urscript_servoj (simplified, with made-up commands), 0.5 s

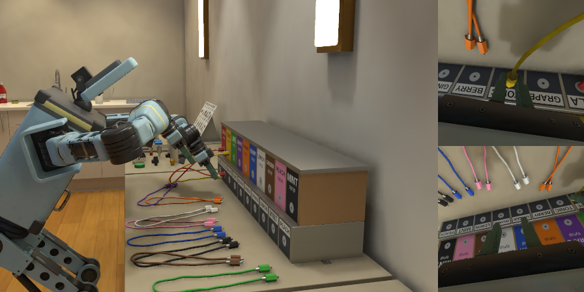R joints 137 55 -84 127 -107 87 -108, 522 -226 223, 58 0 -82, 0 100 0, 38. L joints 126 16 -97 84 65 -66 62, 662 20 90, 52 -12 -84, 22 97 0, 17. Torso joints 311. Base. Camera 296 -1735 557, 21 96 -19, 98 -21 -1
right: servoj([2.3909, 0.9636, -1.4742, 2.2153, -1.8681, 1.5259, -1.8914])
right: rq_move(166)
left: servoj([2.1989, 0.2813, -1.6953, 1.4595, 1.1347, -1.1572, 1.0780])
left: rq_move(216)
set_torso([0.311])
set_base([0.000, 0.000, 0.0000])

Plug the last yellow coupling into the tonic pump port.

right: servoj([2.3921, 0.9640, -1.4730, 2.2160, -1.8665, 1.5264, -1.8915])
left: servoj([2.1312, 0.0950, -1.7215, 1.1499, 1.0806, -1.1598, 1.1792])
left: rq_move(254)
set_base([0.000, 0.000, 0.0001])
